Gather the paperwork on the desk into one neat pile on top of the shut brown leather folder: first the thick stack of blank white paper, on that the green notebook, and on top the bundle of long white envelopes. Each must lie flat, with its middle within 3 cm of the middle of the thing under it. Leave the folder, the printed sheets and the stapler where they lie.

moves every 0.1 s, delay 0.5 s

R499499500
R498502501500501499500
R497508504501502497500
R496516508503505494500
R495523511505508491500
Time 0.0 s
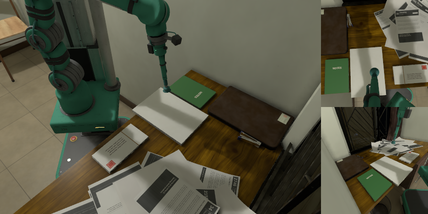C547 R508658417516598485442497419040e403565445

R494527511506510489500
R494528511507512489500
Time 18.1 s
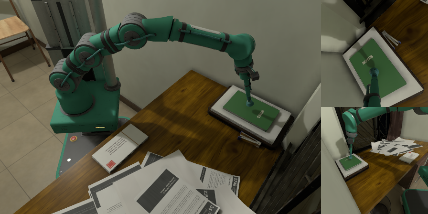C547 R600686425537593495413533464040e477604438

R470497494502507491500
R467498493503508490500
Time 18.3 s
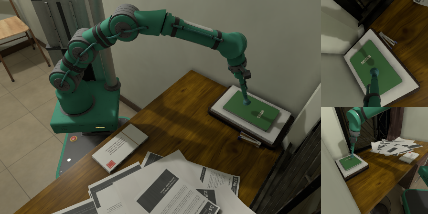C547 R596684424542591494413538467040e469596438

R464499492504508489500
R460500491505509489500
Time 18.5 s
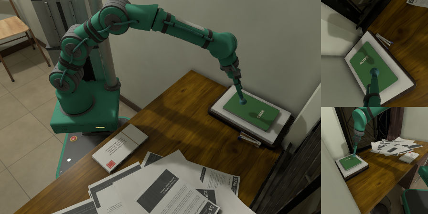C547 R589681423548587493415545472040e458587439

R456500491506511489500
R453500489507512492500
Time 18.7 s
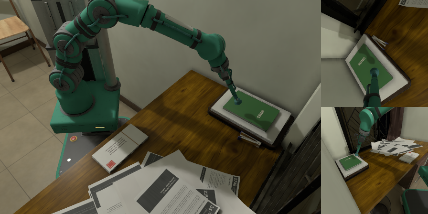C547 R583681422554584492417551477040e449582439

R450500488509513498500
R449500488510514501500
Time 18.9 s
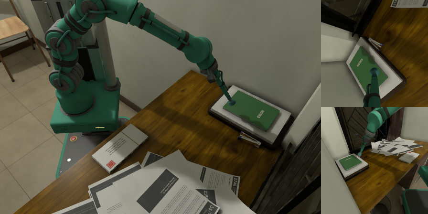C547 R575681420560579490421559484040e440578439

R448500488510514502500
R448501488510514503500
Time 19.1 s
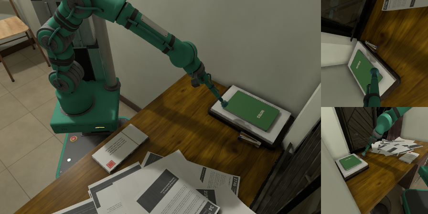C547 R566681418566574489425566492040e430576440

R448500487509515503500
R450500488509515504500
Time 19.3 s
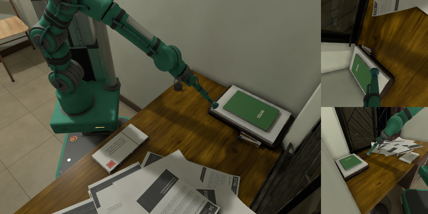C547 R555681415569571487429570503040e421573441

R454500488509514507500
R457500489509513510500
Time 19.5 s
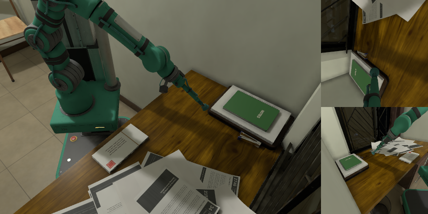C547 R544681413567572485430569517040e412572442

R458500490509512511500
R459500490508513511500
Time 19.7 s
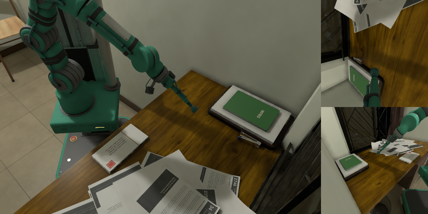C547 R532682410565575483431566530040e404571444

R459500490508513512500
R459500489508512513500
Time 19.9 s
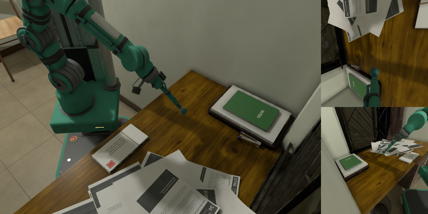C547 R521682408561577482434562542040e397570446

R459500489508512513500
R456501489507512512500
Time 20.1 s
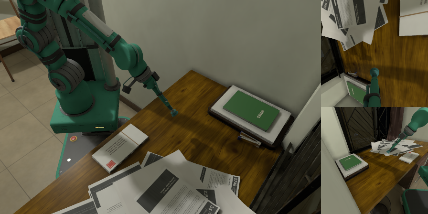C547 R514682406555581482434556550040e394570447

R453502489505513511500
R452505488501513511500
